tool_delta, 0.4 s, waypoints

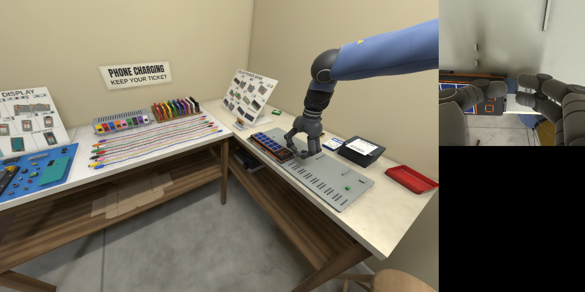R 346 424 513, 1 100 -1, 49 -2 -87, 13, tips 0 -18 159, 15 17 160, -15 17 160. Camera 475, 0 60 80, 100 0 0

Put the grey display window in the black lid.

R478461503501500500487t500505497i500495498m500495498
